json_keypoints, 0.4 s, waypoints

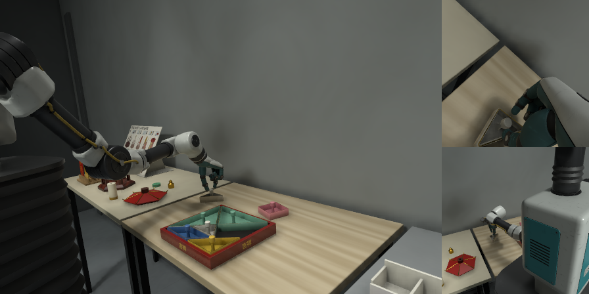R 641 -254 59, 0 0 -100, 96 -27 0, 14, tips 15 26 124, 15 67 125, 6 43 74, -10 40 66, -21 40 59. Base. Camera -310 -849 408, 86 48 -17, 47 -88 -9
{"arm": {"points": [641.6, -254.4, 178.9, 624.8, -249.9, 58.9, 657.5, -258.9, 58.8], "thumb": [15.2, 26.1, 124.4], "index": [15.3, 66.8, 125.3], "middle": [6.5, 43.4, 73.8], "ring": [-10.1, 40.0, 66.1], "little": [-21.2, 39.5, 59.2]}, "base": [0.0, 0.0, 0.000]}

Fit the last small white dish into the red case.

{"arm": {"points": [641.6, -255.0, 164.6, 629.4, -251.7, 44.7, 653.2, -258.3, 44.6], "thumb": [15.3, 32.4, 124.4], "index": [15.3, 59.4, 125.4], "middle": [6.2, 43.5, 73.7], "ring": [-10.2, 39.9, 66.0], "little": [-21.2, 39.5, 58.4]}, "base": [0.0, -0.2, 0.000]}
